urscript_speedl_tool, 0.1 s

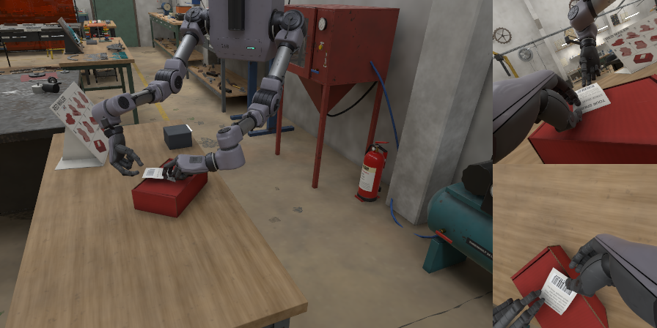R -375 555 1054, 85 48 -23, -53 81 -25, 20, tips 15 29 124, 22 64 125, 5 65 125, -11 40 66, -27 38 59. L -240 577 1028, -60 79 12, 80 58 17, 14, tips 17 -39 120, 22 -60 123, 5 -76 127, -12 -43 56, -28 -40 51. Base. Camera 1447, 1 45 89, 100 -1 0

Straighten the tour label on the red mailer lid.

speedl(in_tool([0.010, 0.007, 0.028, 0.00, 0.00, 0.00]), a=5) # right
rq_move(202) # right
set_thumb([0.000, 0.000, 0.000]) # right
set_index([0.000, 0.000, 0.000]) # right
set_middle([0.000, 0.000, 0.000]) # right
set_ring([0.000, 0.000, 0.000]) # right
set_little([0.000, 0.000, 0.000]) # right
speedl(in_tool([0.000, 0.000, 0.000, 0.00, 0.00, 0.00]), a=5) # left
rq_move(255) # left
set_thumb([0.001, 0.010, 0.000]) # left
set_index([0.000, 0.000, 0.000]) # left
set_middle([0.000, 0.000, 0.000]) # left
set_ring([0.000, 0.000, 0.000]) # left
set_little([0.000, 0.000, 0.000]) # left
set_base([0.000, 0.000, 0.00])
